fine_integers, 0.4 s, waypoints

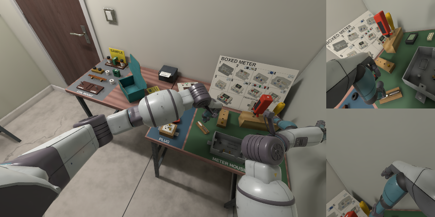R 538 -396 275, 86 -30 -41, -21 -95 24, 119, tips 21 -14 152, 30 130 154, 6 130 155. L 650 -122 75, -1 -1 -100, -76 65 0, 7, tips 24 -38 133, 26 -78 136, 9 -54 93. Camera 104 17 726, 64 15 -75, 23 -97 0
53811,-39629,27469,23976,-801,14801,11900,2127,-1355,15192,2995,12956,15362,573,13023,15453,64955,-12190,7455,13189,-28397,90,739,2430,-3845,13334,2646,-7830,13572,882,-5417,9314

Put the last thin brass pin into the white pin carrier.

53790,-39606,27456,23979,-783,14811,11900,2125,-1353,15192,2996,12954,15362,572,13023,15453,67465,-20187,7137,17427,-26167,15,749,2438,-3822,13345,2645,-7842,13579,882,-5419,9328
